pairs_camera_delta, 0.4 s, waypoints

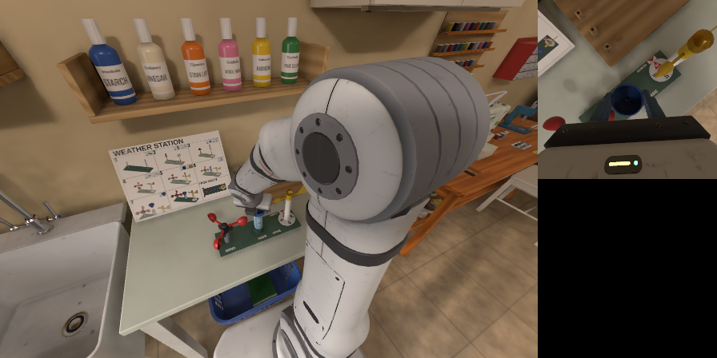R -40 105 689, 8 41 91, 98 13 -15, 53. Base. Camera 660, 0 -76 -65

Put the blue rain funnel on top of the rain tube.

position x=+0 y=+0 z=+0 rotation rx=-0.1 ry=+0.0 rz=+0.0 grip=+10 | base forward=+0 left=+0 turn_left=+0.0
